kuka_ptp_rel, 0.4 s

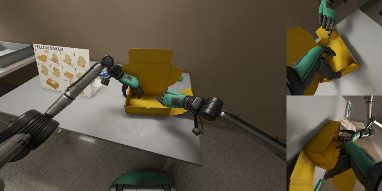R joints 21 59 -32 132 38 -37 -47, 493 -129 885, 82 -5 -57, 6 100 -1, 72, tips 15 -13 123, 15 106 124, 6 44 74, -10 40 66, -22 39 59. L joints 60 28 -45 85 81 -85 -51, 526 61 869, 0 2 -100, 3 100 2, 61, tips 15 -8 124, 24 -84 125, 6 -84 125, -10 -40 67, -21 -39 59. Torso joints 221. Base. Head 0 38. Camera 151 0 1270, 68 0 -73, 0 -100 0

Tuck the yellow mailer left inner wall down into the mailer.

R: PTP_REL {A1 6.58, A2 6.69, A3 2.64, A4 -0.16, A5 26.58, A6 -6.71, A7 -1.45}
R: GRIP(72.2)
L: PTP_REL {A1 -4.52, A2 -2.51, A3 -2.62, A4 -4.09, A5 -3.71, A6 6.23, A7 -3.64}
L: GRIP(58.9)
L: SET_thumb({thumb_x 0.2, thumb_y -1.7, thumb_z 0.7})
L: SET_ring({ring_x -0.3, ring_y -0.3, ring_z -1.2})
SET_base({forward -0.3, left 0.2, turn_left -0.01})
